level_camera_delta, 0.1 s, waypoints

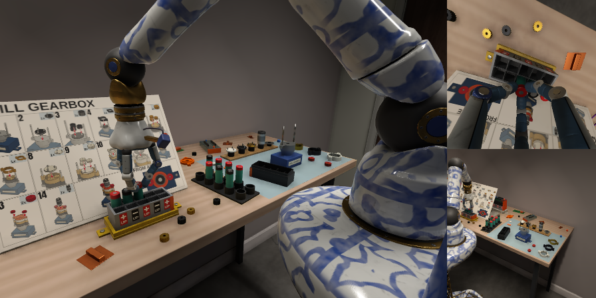R -193 243 491, 0 100 1, -86 0 -51, 15, tips 0 -16 146, 13 7 146, -14 8 146. Base. Camera 332, 1 30 95, 100 -2 0

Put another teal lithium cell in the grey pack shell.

R500506500499501500485t500514493i481490488m519491489 B500500500
